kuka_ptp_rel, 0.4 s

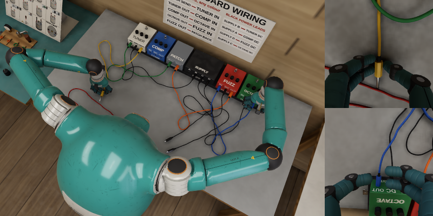R joints 80 71 -66 75 92 -87 -77, 544 -404 933, 0 -1 -100, -13 99 -1, 19, tips 0 -19 129, 12 17 130, -12 18 130. L joints 42 85 -49 137 -108 78 -10, 292 299 837, 0 0 -100, 28 -96 0, 13, tips 0 16 146, 12 -14 147, -12 -15 146. Torso joints 468. Base. Camera -135 -241 2087, 37 17 -91, 49 -87 4

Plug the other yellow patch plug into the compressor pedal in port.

R: GRIP(18.9)
L: PTP_REL {A1 -0.06, A2 0.06, A3 0.00, A4 0.10, A5 -0.05, A6 -0.03, A7 0.06}
L: GRIP(0.0)
L: SET_thumb({thumb_x 0.0, thumb_y -3.2, thumb_z -1.4})
L: SET_index({index_x 0.0, index_y 2.7, index_z -0.6})
L: SET_middle({middle_x 0.0, middle_y 1.9, middle_z -0.5})
